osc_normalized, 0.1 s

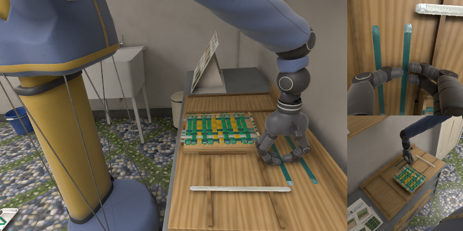R 870 -150 15, 0 1 -100, -97 -24 0, 7, tips 0 -16 159, 15 14 161, -15 14 161. Base. Camera 797 -789 499, -34 82 -46, 94 34 -9

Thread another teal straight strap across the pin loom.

[0.000, 0.000, 0.000, 0.000, 0.000, 0.000, 1.00, 0.000, 0.000, 0.000, 0.000, -0.005, -0.007, 0.000, 0.000, 0.000, 0.000, 0.000, 0.000]
